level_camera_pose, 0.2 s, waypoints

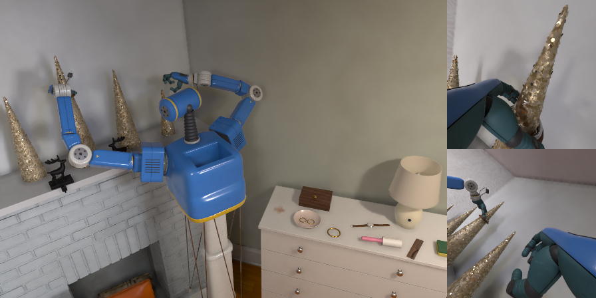R -353 676 1889, -74 65 19, -63 -76 15, 17, tips 17 24 106, 17 69 108, 7 44 74. L -870 627 1768, 10 49 87, 98 10 -16, 89, tips 15 6 124, 21 -99 125, 4 -99 125. Base. Camera 1550, -3 50 86, 100 6 0
R412669722426565519437424515017t500500500i500500500m500500500 L282657692510549587598510484089t500500500i500500500m500500500 B500500500

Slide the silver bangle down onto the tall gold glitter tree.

R412669722426565519437424516017t499500501 L282654684510549587598510484096t500505500i500495500m500495500 B500501500
